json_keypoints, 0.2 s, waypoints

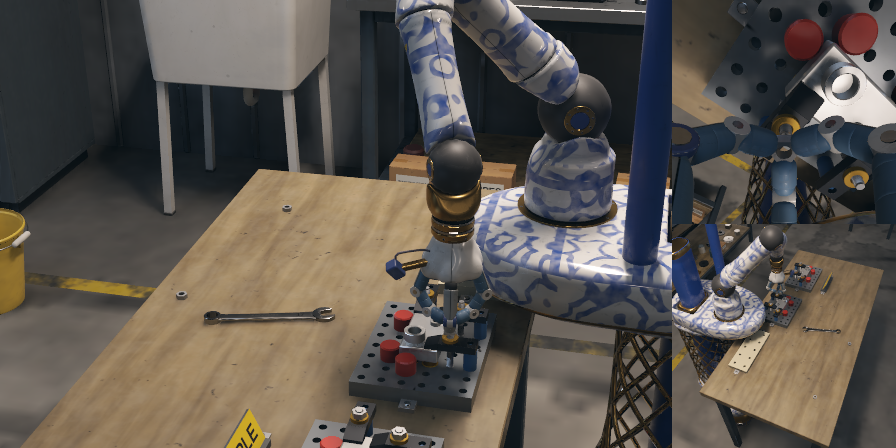R 195 305 95, 1 -1 -100, 16 -99 1, 12, tips 0 -14 131, 12 7 131, -12 7 131. Base. Camera -44 1686 944, 25 -86 -44, -96 -27 -2
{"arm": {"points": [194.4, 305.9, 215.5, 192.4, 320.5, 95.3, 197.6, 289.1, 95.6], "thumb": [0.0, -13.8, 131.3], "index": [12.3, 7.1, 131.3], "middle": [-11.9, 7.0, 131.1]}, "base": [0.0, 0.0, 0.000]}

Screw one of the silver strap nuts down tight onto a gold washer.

{"arm": {"points": [194.4, 301.9, 208.9, 192.7, 312.2, 88.9, 195.9, 292.5, 88.8], "thumb": [0.0, -3.9, 124.0], "index": [-2.6, -1.4, 119.5], "middle": [2.6, -1.5, 119.2]}, "base": [-0.1, 0.0, 0.000]}
